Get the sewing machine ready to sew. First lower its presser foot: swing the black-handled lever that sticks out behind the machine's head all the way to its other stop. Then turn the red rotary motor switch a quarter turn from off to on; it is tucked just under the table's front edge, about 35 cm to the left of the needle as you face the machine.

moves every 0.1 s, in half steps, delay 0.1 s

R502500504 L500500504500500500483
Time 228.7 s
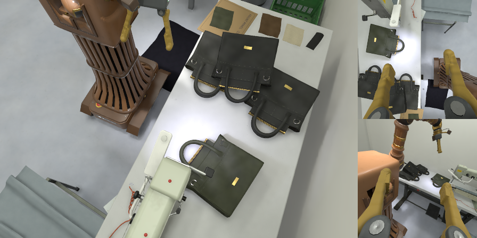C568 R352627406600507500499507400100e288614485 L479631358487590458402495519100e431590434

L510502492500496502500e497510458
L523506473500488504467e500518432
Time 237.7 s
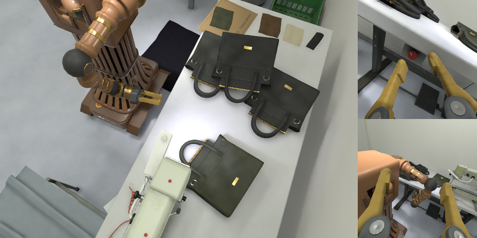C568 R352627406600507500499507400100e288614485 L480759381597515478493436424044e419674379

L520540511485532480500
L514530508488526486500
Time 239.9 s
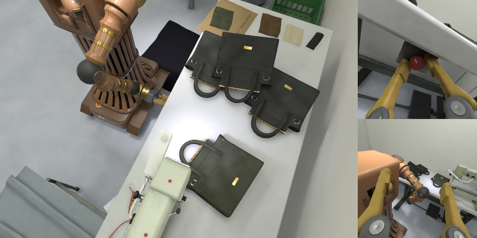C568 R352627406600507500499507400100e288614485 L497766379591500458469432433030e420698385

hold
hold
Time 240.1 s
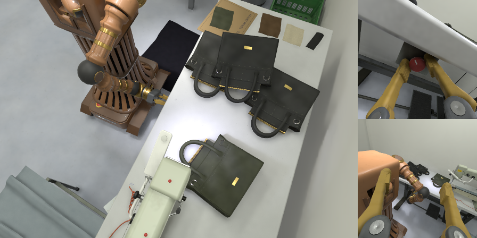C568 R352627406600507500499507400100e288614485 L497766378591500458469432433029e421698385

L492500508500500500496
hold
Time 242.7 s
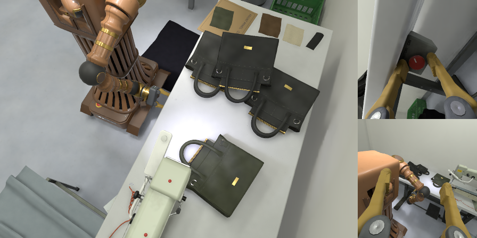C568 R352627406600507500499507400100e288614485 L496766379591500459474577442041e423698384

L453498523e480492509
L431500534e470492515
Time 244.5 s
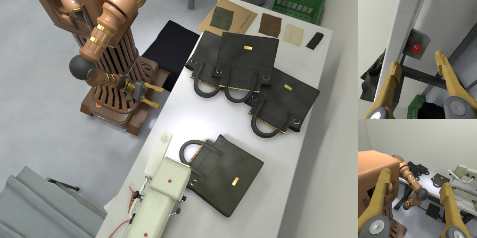C568 R352627406600507500499507400100e288614485 L479766387591500459474577442071e414696389

hold
hold
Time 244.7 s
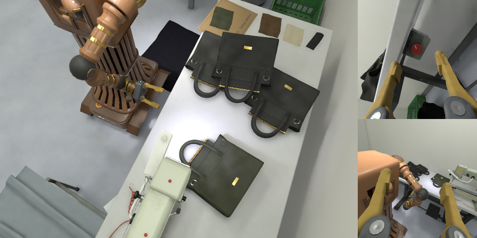C568 R352627406600507500499507400100e288614485 L479766387591500459474577442071e414696389

hold
hold
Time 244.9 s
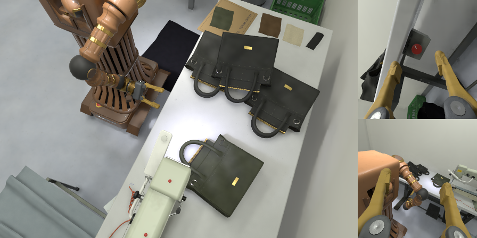C568 R352627406600507500499507400100e288614485 L479766387591500459474577442071e414696389

hold
hold
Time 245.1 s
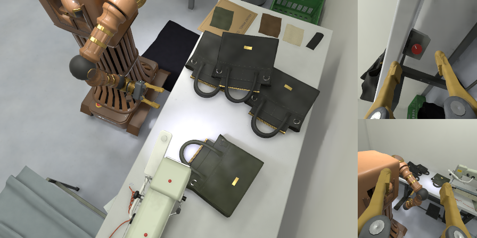C568 R352627406600507500499507400100e288614485 L479766387591500459474577442071e414696389

hold
hold
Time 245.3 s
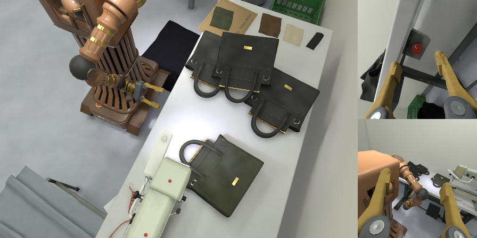C568 R352627406600507500499507400100e288614485 L479766387591500459474577442071e414696389

hold
hold
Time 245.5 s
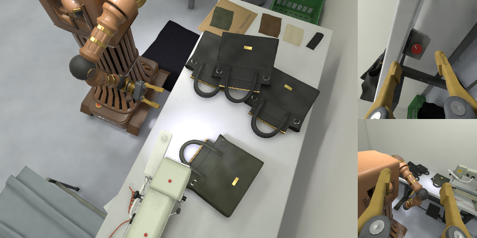C568 R352627406600507500499507400100e288614485 L479766387591500459474577442071e414696389

hold
hold
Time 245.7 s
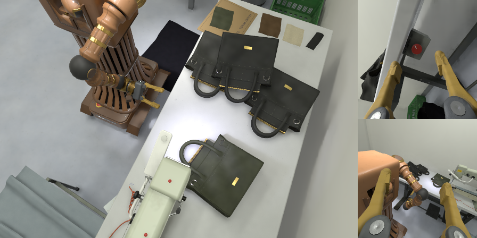C568 R352627406600507500499507400100e288614485 L479766387591500459474577442071e414696389

done
